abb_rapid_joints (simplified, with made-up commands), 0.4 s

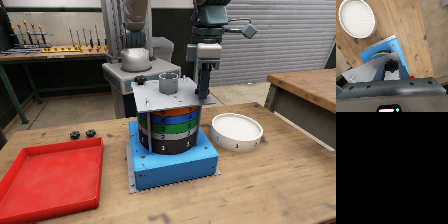R joints 12 35 8 83 -5 62 -57, 631 -70 275, 0 0 -100, 80 -60 0, 33. Torso joints 544. Base. Camera 943 -385 461, -72 48 -50, 55 83 1
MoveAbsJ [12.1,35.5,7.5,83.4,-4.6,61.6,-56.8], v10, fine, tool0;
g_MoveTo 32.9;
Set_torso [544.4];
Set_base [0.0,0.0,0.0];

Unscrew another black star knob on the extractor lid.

MoveAbsJ [19.1,36.5,18.9,83.4,-13.3,62.3,-105.1], v150, fine, tool0;
g_MoveTo 0.3;
